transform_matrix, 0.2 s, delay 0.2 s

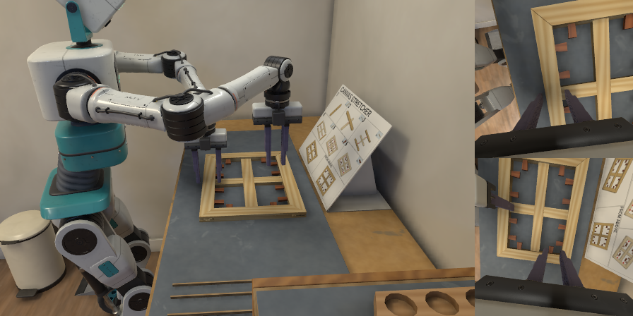R 540 -320 153, 0 0 -100, 96 -27 0, 30. L 374 -158 39, 0 0 -100, 96 -27 0, 56. Base. Camera 178 -1150 613, 26 86 -45, 95 -30 -3
right matrix: 0.275 0.962 -0.001 0.540 0.962 -0.275 0.000 -0.320 0.000 -0.001 -1.000 0.153; gripper: 0.030
left matrix: 0.267 0.964 0.002 0.374 0.964 -0.267 0.004 -0.158 0.005 0.001 -1.000 0.039; gripper: 0.056
base: 0.000 0.000 0.000

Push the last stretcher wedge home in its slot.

right matrix: 0.275 0.962 -0.001 0.539 0.962 -0.275 0.000 -0.319 0.000 -0.001 -1.000 0.153
left matrix: 0.267 0.964 0.002 0.375 0.964 -0.267 0.004 -0.157 0.005 0.001 -1.000 0.073
